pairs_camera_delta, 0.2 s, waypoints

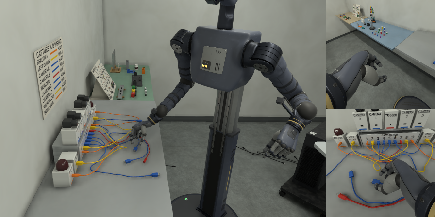R -147 184 1410, -17 96 -24, -97 -13 18, 16, tips 15 25 125, 15 68 126, 7 43 74, -10 40 66, -21 39 59. L 396 170 1002, -53 69 50, 36 -35 86, 17, tips 15 -24 124, 15 -69 126, 6 -43 74, -9 -40 66, -21 -39 60. Base. Camera 776, 5 -92 -40

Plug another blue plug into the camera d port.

R: position x=-2 y=+15 z=-2 rotation rx=+0.1 ry=+0.0 rz=+0.0 grip=-1 thumb thumb_x=+0 thumb_y=+0 thumb_z=+0 index index_x=+0 index_y=+0 index_z=+0 middle middle_x=+0 middle_y=+0 middle_z=-1 ring ring_x=+0 ring_y=+0 ring_z=+0 little little_x=+1 little_y=+0 little_z=-1 | L: position x=+0 y=+0 z=+0 grip=+1 thumb thumb_x=+0 thumb_y=+0 thumb_z=+0 index index_x=+0 index_y=+0 index_z=+0 middle middle_x=+0 middle_y=+0 middle_z=+0 ring ring_x=+0 ring_y=+0 ring_z=+0 little little_x=+0 little_y=+0 little_z=-1 | base forward=+0 left=+0 turn_left=+0.0
